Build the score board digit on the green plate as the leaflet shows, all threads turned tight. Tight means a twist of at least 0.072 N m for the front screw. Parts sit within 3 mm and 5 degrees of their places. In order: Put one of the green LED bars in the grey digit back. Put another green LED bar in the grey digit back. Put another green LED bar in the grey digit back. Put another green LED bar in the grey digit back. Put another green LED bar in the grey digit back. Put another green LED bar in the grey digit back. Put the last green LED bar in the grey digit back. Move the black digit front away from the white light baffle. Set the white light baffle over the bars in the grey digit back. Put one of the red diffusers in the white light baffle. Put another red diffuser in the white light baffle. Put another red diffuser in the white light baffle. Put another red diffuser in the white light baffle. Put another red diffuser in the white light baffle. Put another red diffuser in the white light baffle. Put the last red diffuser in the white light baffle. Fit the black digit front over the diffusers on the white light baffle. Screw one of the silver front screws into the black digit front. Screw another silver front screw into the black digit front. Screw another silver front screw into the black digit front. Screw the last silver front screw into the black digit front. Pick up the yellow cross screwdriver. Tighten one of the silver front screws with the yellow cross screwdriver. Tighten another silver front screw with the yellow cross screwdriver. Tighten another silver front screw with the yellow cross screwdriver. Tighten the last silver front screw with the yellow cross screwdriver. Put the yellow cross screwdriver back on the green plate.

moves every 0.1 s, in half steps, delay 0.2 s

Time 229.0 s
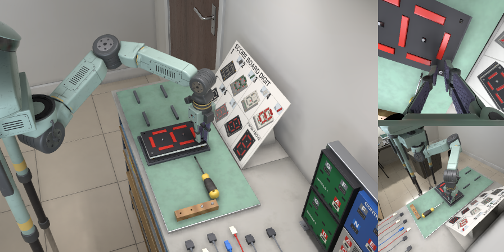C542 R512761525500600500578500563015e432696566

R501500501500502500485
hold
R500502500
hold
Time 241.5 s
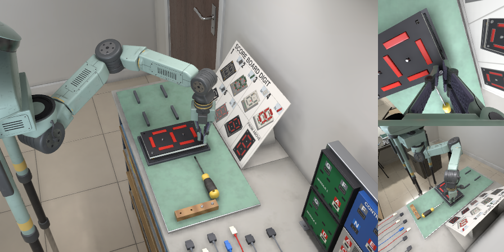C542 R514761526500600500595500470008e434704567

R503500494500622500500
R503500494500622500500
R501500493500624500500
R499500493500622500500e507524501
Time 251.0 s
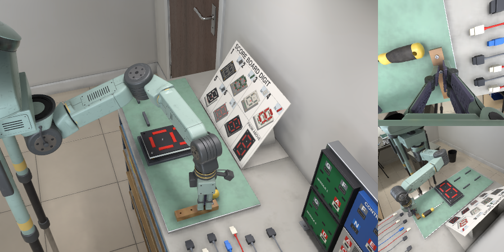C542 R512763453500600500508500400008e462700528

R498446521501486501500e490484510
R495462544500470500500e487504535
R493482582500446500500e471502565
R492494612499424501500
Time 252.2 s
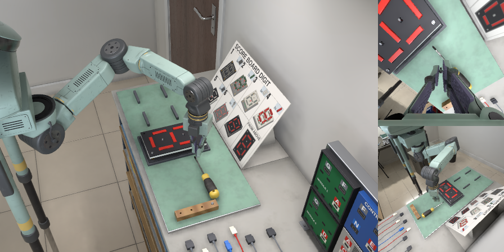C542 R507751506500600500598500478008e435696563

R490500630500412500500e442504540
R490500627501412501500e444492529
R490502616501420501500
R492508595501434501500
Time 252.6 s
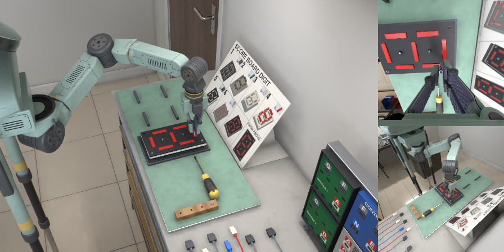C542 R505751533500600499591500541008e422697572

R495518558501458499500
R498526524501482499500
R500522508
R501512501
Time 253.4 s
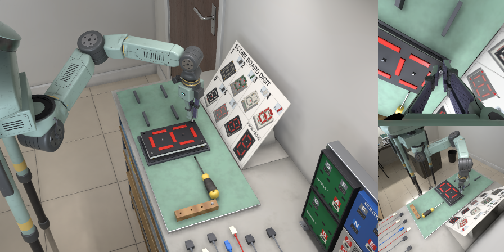C542 R504756551500600500566500575008e417698575

R499502499
hold
R500504500
R500504500
R500504500
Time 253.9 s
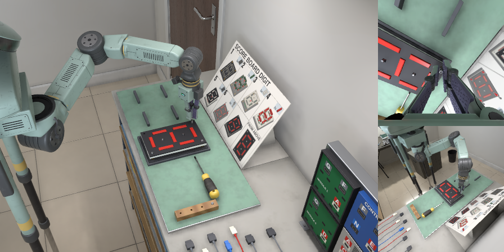C542 R503757551500600500567500575008e416698575

R500504500
R500504500
hold
hold
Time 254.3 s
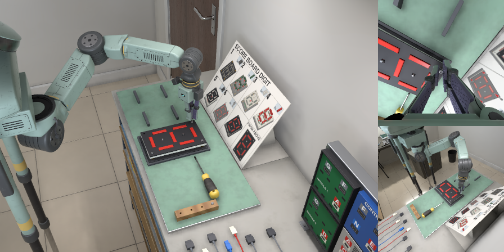C542 R504757551500600500567500575008e416699575

hold
R500506500
R500512500
R500514500
R500510500
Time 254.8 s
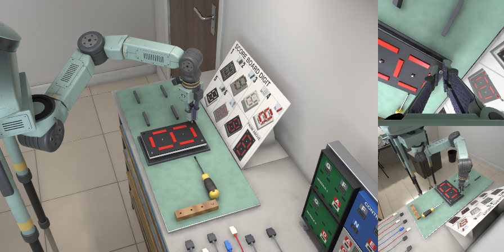C542 R503758551500600500567500575008e417699576

R500506500
R500504500500508500500
R503502500500548500500
R504500501500592500500
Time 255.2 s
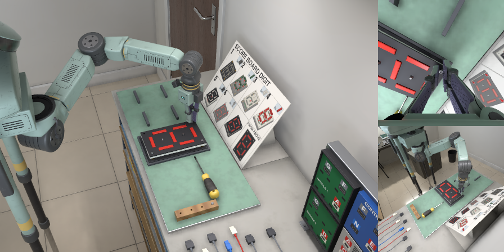C542 R504761551500600500567500574008e417700576

R507500501500616500500
R507500502500622500500
R507500499500620500500
R507500499500622500500e510530504
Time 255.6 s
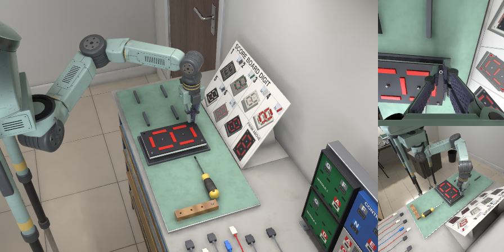C542 R504761551500600500598500519008e418704577

R507500496500622500500
R506500494500620500500
R504500493500622500500
R504500493500622500500
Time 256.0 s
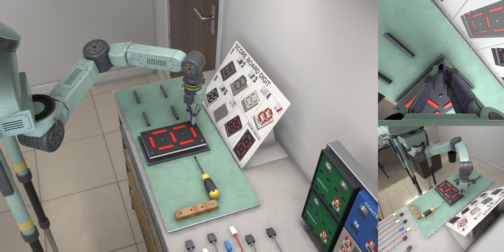C542 R506761551500600500577500436008e420709577

R503500492499622501500
R500500492499622501500
R500500492500620500500
R497500491500622500500
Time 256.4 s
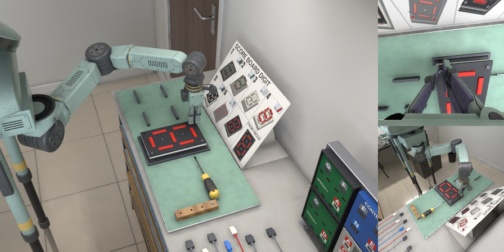C542 R506761550500600500500500400008e422712577

R496500493499620501500
R494500494499622501500
R494500494499620501500
R494500497500622500500e491494503
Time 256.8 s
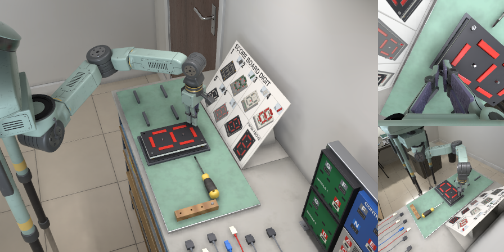C542 R506761548500600501424500435008e422715577

R493500499500620500500
R494500500499622501500
R493500501499622501500
R494500503500622500500
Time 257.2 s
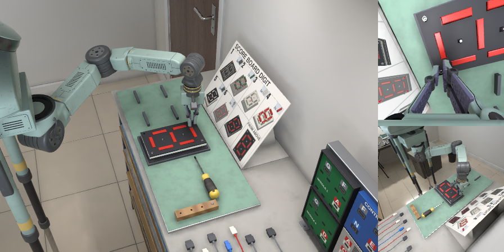C542 R504761548500600500401500517008e420715578

R496500504500620500500e490482501
R496500504500622500500
R497500506500620500500
R499500504500614500500
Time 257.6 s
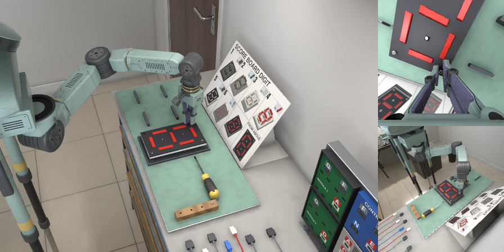C542 R503761549500600500450500587008e419714579

R500500503500574500500
R500500500500528500500
hold
hold
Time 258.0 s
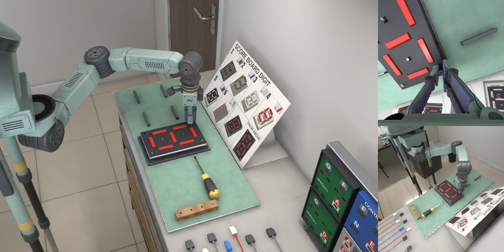C542 R503761550500600500512500599008e419716579

R500500500500500500510
R500500500500500500507
hold
R500500500
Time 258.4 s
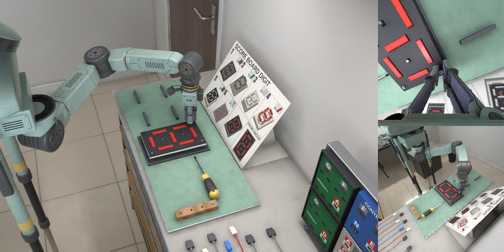C542 R503761550500600500514500599011e419716579

R500500500500490500500
R500498497500450500500
R500498494500406500500
R501500493500384500500
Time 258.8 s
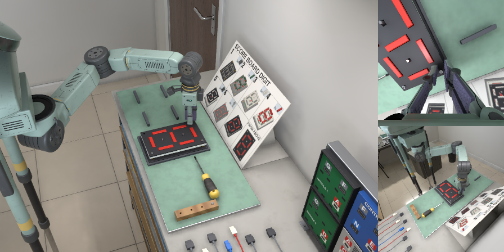C542 R503761550500600500508500600015e419715579

R503500494500378500500
R506500494500378500500
R506500497500378500500
R506500497500380500500
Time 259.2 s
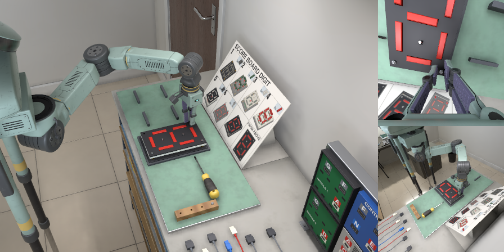C542 R504761548500600500432500573015e419712578

R506500497499378499500
R507500499499378499500
R506498503500378500500
R506498503500378500500
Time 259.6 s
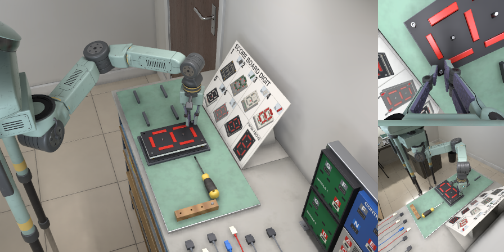C542 R505761548500600500400500494015e420708577

R506500503500376500500
R506500506500376500500
R503500506500380500500
R501500507500378500500
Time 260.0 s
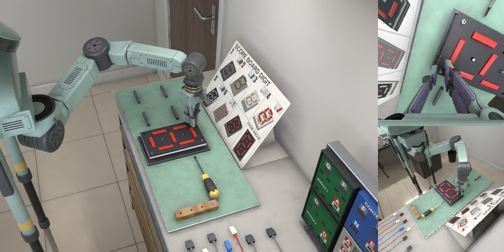C542 R506761548500600500440500420015e420703575

R500500508499378499500
R499500507500376500500e494492500
R497500506500380500500e496498501
R496500504500378500500
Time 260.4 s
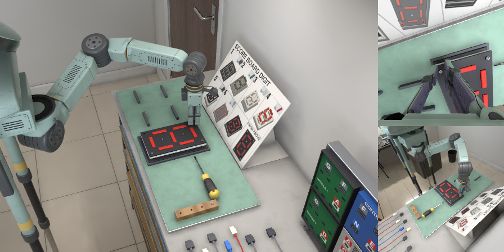C542 R506761550500600500524500403015e419700574

R496500504500380500500e494500503
R494498503500378500500e496506504
R494502503500378500500e493502504
R493500501500378500500e496504504
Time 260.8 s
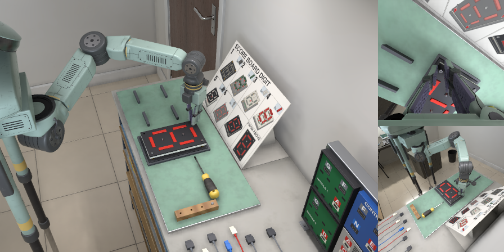C542 R505760551500600500590500456015e418700575

R493500499500378500500
R494500497500376500500
R494500497500388500500
R496500499500428500500e499488496
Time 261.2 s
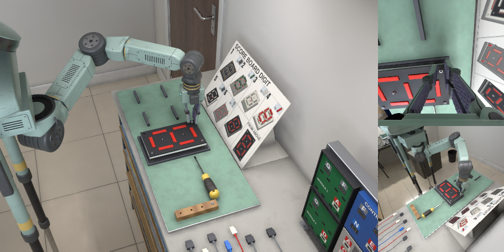C542 R504761551500600500591500542015e417697575

hold
R501506499
R501508499500500500500
hold
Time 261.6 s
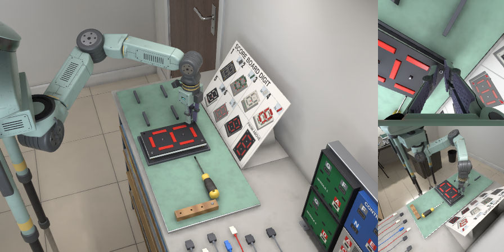C542 R504761551500600500565500576015e416696574

R500502500
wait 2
R500500500500500500485
R500500500500508500500
R503498503500550500500
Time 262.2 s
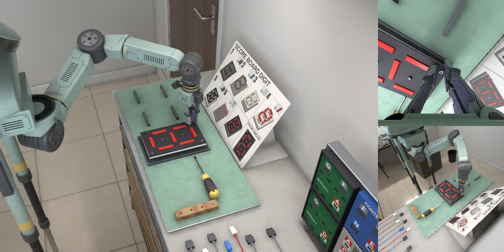C542 R504761550500600500565500576014e416696574

R503498503500596500500
R506498503500618500500
R507498501500626500500
R507498499500624500500
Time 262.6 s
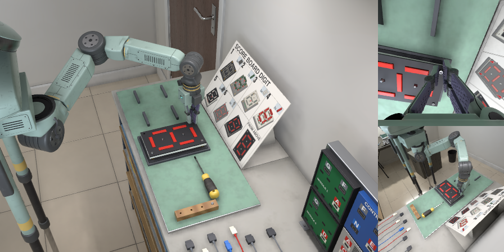C542 R504762551500600500595500530008e417700575

R507498499500622500500
R506498497500624500500
R504498496500624500500
R506498494500626500500
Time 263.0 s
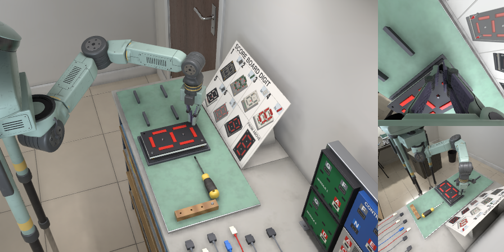C542 R506762551500600500583500444008e419705576

R504498493500624500500
R501498493500626500500
R501498493500624500500
R499498493500622500500
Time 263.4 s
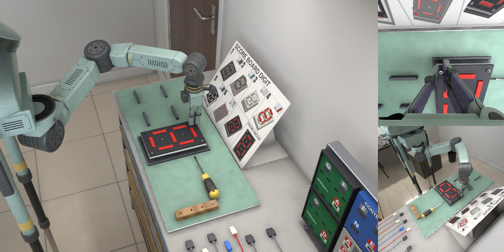C542 R506762550500600500507500400008e421709577

R497498494500616500510e501522504
R497498497500574500507
R499498499
hold
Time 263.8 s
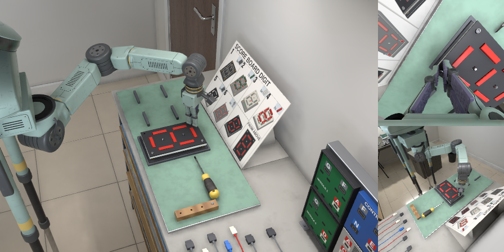C542 R506761548500600500437500422012e421713577

R500500500500492500500
R501500501500450500500
R501500504500404500500
R501500507500380500500
